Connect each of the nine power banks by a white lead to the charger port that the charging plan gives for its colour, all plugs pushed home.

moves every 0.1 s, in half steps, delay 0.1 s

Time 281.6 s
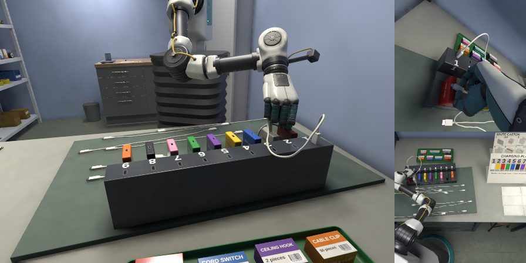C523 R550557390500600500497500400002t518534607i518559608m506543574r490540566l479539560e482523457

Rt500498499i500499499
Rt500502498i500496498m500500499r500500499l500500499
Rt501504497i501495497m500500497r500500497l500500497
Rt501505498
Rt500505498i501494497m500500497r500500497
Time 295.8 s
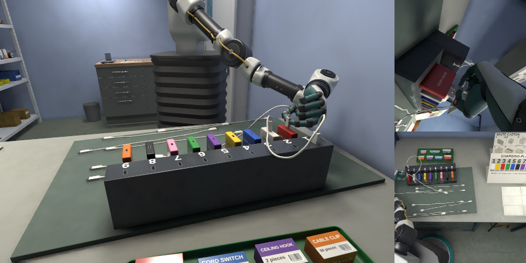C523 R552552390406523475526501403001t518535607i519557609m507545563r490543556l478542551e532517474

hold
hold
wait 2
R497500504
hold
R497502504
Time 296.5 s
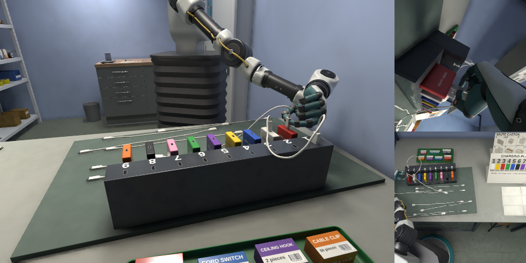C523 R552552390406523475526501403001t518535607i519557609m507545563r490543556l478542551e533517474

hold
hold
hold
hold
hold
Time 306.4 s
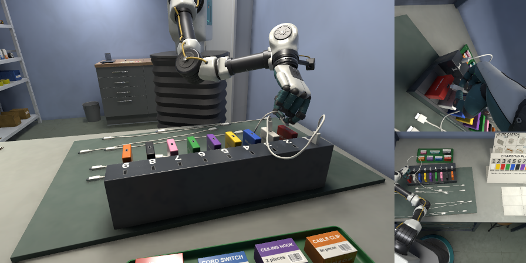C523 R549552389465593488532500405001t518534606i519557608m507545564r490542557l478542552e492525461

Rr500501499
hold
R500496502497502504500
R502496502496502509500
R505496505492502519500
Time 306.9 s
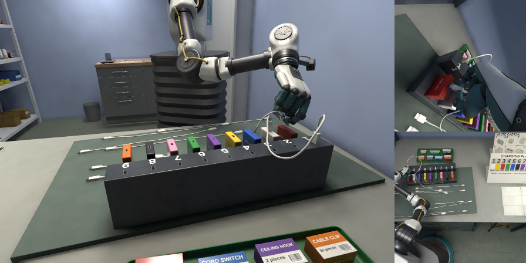C523 R549552389462592488531500405001t518534607i519557608m507545563r490543556l478541551e494526462

R507496505491502527500
R509496506488504530500
R509496506487504534500
R507496505487504536500
R507498505487502536500
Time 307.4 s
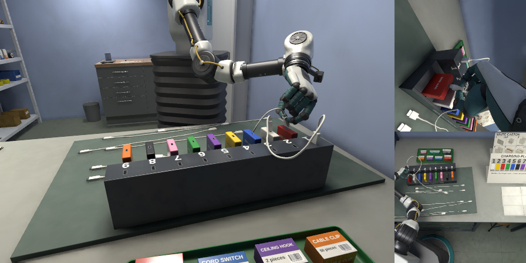C523 R550552390439577482528499404001t518534607i519557608m507545563r490543556l478541551e510527469

R507498505487502536500
R507498505487504536500
R507496505487504534500
R507496505488502530500
R503496505491500525500
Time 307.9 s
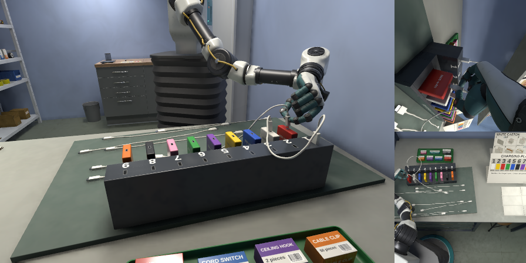C523 R552551390418553477526498403001t518534607i519557608m507545563r490543556l478541551e522524473

R501498504493500517500
R499496504496500511500
hold
hold
hold
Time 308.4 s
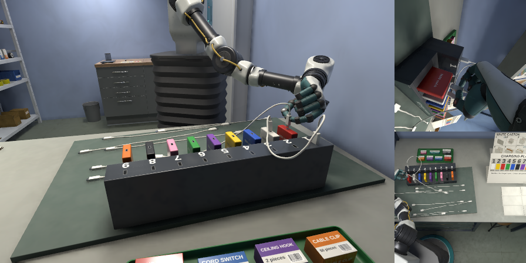C523 R552551390414544475526497404001t518534607i519557608m507545563r490543556l478541551e525523474

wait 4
R498498502498500498500
R498500502499500496500
hold
R497498504
R497498504
R500500502
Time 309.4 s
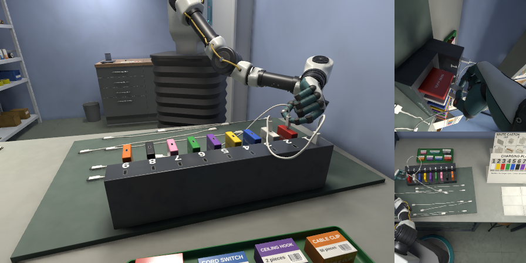C523 R552551390415546475526497404001t518534607i519557608m507545563r490543556l478541551e524524474

R500500502
hold
R497500504
hold
hold
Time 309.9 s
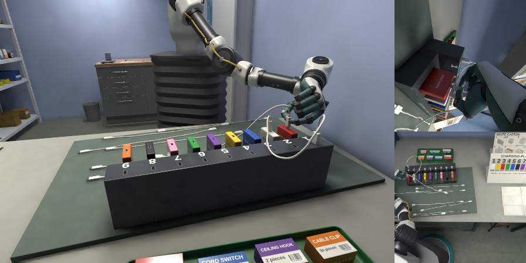C523 R552552390415546475526496404001t518534607i519557608m507545563r490543556l478541551e524524474

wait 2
R497500504498500500500
R497502504
R499502504496500499500
R499502504496500499500
hold
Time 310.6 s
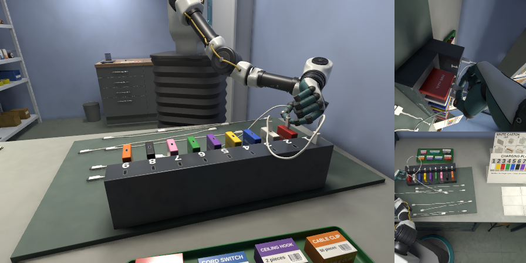C523 R552552390415546474526494404001t518534607i519557608m507545563r490543556l478541551e524524475

R497502504
hold
R497502504500500500500
hold
hold
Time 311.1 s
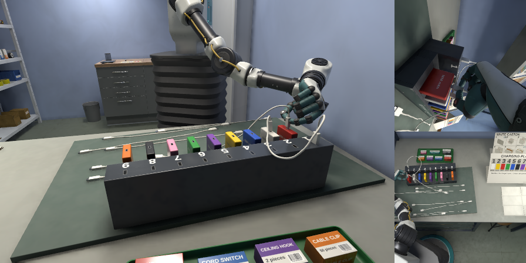C523 R552552390415546474526493404001t518535607i519557608m507545563r490543556l478541551e524524475

R499502504498500500500
R499506504496500499500
R499508506496500499500
R497508506496500499500
R497508506496500499500
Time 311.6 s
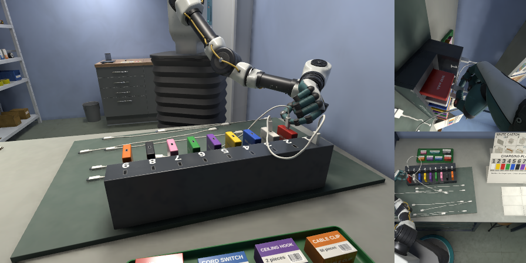C523 R552552390416546473526490404001t516535606i519557609m507545563r490543556l478541551e524525475

hold
R497508504
hold
Rt505523485i505477482
hold
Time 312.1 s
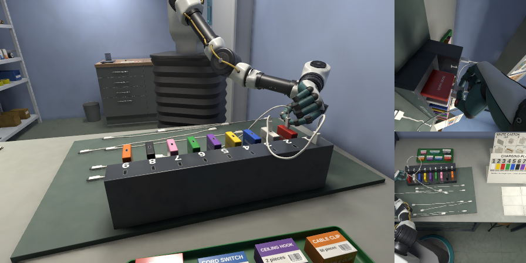C523 R552553390416546472526488404001t516535606i519557609m507545563r490543556l478541551e523525475

hold
R497508506502496502500
R497508506502492502500
R497508506500488500500
R497508506500488500500
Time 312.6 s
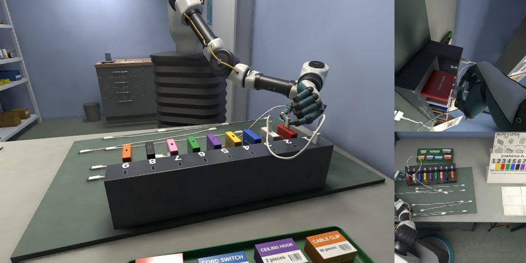C523 R552553390417546468530488405001t515535606i519557609m507545563r490543556l478541551e521527476

R497506506502490500500
hold
R497508504502498502500
hold
R497508506
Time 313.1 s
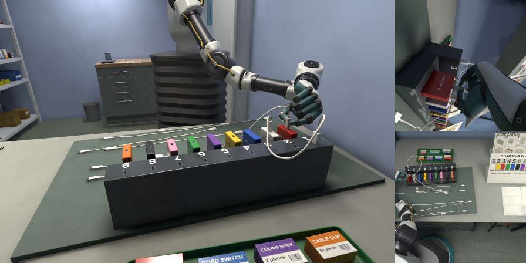C523 R552553390418546464534488407001t515535606i519557609m507545563r490543556l478541551e519528476

hold
hold
R497510506
R497510506500500500500
R497512506
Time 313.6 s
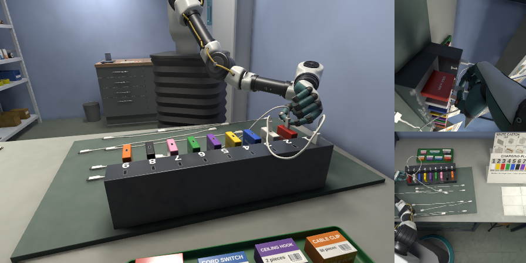C523 R552553390419546464534488407001t515535606i519557609m507545563r490543556l478541551e519528476

R497512506498500500500t507523485
R497510506
R497508506
R499508504
hold
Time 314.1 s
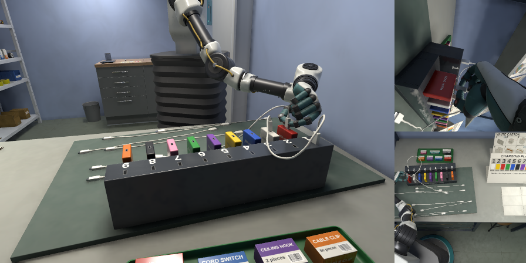C523 R552554390419546464534486407000t517536606i518557609m507545563r490543556l478541551e518529477

Rt506522487i506476481
hold
hold
hold
R497506504502498498500
R497506504503494493500
